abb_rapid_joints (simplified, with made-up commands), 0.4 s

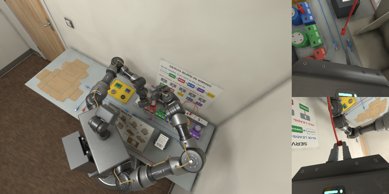R joints 126 15 -89 100 -32 24 -62, 439 136 550, 0 82 -57, -100 0 0, 14. L joints 82 49 -97 120 -49 2 68, 439 152 127, 0 -57 -82, -100 1 0, 34. Torso joints 758. Base. Camera 96 -287 1404, 27 39 -88, 88 -47 6
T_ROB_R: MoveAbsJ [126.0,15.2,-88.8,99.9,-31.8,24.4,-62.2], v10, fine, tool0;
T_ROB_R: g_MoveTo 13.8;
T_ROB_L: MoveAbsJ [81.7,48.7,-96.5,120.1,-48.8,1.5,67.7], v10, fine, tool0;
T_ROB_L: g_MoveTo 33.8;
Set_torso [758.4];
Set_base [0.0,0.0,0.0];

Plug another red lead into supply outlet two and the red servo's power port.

T_ROB_R: MoveAbsJ [126.0,15.1,-88.8,99.9,-31.8,24.3,-62.1], v10, fine, tool0;
T_ROB_R: g_MoveTo 0.0;
T_ROB_L: MoveAbsJ [79.3,40.7,-96.0,118.8,-48.3,-3.5,71.3], v150, fine, tool0;
